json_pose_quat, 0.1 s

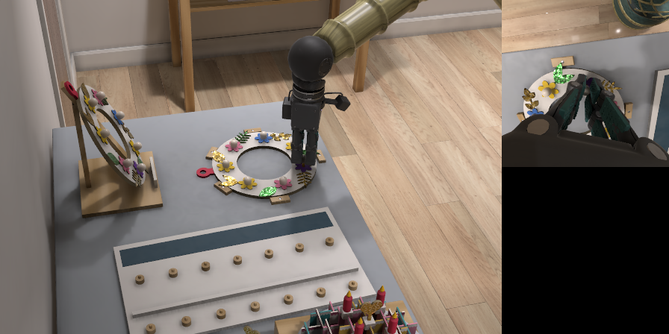R 625 -373 45, 0 -1 -100, 8 100 -1, 10. Camera 617 842 961, 8 -78 -62, -99 -11 1
{"arm": {"position": [0.625, -0.373, 0.045], "rotation": [0.000, 0.038, 0.999, -0.005], "gripper": 0.010}}

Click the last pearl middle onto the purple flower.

{"arm": {"position": [0.625, -0.373, 0.040], "rotation": [0.001, 0.038, 0.999, -0.005], "gripper": 0.000}}
